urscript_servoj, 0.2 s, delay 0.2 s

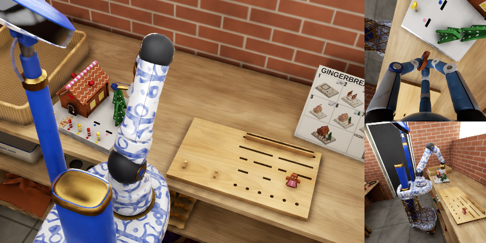R joints 13 25 35 120 -5 36 28, 422 162 958, -2 20 -98, 100 -8 -4, 4, tips 0 -15 147, 7 4 145, -6 4 145. Torso joints 576. Base. Camera -697 -444 2216, 65 24 -72, 38 -92 3
servoj([0.2252, 0.4395, 0.6126, 2.1030, -0.0894, 0.6312, 0.4880])
rq_move(248)
set_thumb([0.000, -0.015, 0.147])
set_index([0.007, 0.004, 0.145])
set_middle([-0.006, 0.004, 0.145])
set_torso([0.576])
set_base([0.000, 0.000, 0.0000])

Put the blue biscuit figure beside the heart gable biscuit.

servoj([-0.0711, 0.5226, 0.5522, 1.9579, -0.1283, 0.6430, 0.7531])
rq_move(255)
set_thumb([0.000, -0.002, 0.141])
set_index([0.003, -0.004, 0.141])
set_middle([0.000, -0.007, 0.139])
set_base([0.000, 0.000, -0.0001])
